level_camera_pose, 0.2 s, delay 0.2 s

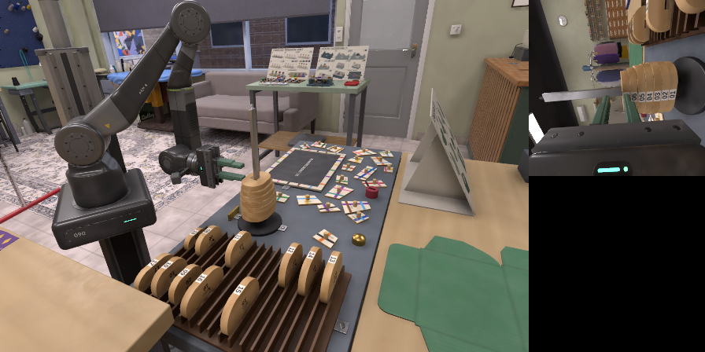R -82 322 708, 89 0 -46, 0 100 0, 24. Base. Camera 464, -2 43 90, 100 5 0
R480580427589500454500600500024 B500500500

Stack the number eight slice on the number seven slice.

R474580425589517457485598509024
